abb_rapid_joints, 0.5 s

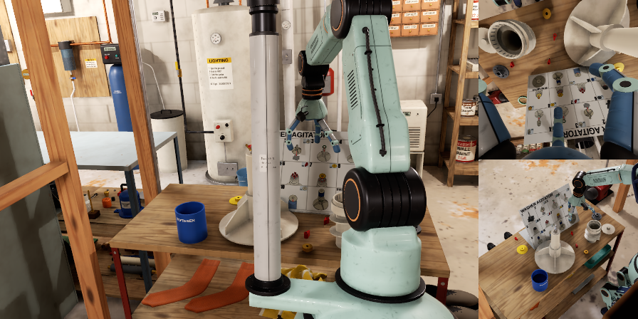R joints -22 14 95 -2 60 -24, 442 180 1013, 2 4 -100, 69 73 4, 141, tips 0 -112 126, 53 31 147, -54 31 147. Torso joints 223. Base. Camera -769 55 1409, 90 27 -33, 26 -96 -7
MoveAbsJ [-21.5,13.9,95.5,-2.3,59.8,-24.3], vmax, fine, tool0;
g_MoveTo 140.9;
Set_thumb [0.0,-111.9,125.9];
Set_index [53.2,30.7,146.5];
Set_middle [-53.6,30.9,146.9];
Set_torso [223.3];
Set_base [0.0,0.0,0.0];

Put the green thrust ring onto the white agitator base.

MoveAbsJ [-3.7,18.3,95.3,1.1,54.3,-29.4], vmax, fine, tool0;
g_MoveTo 140.5;
Set_thumb [0.0,-112.1,125.8];
Set_index [53.9,31.2,147.0];
Set_middle [-54.3,30.6,146.9];
Set_base [0.0,0.2,0.0];
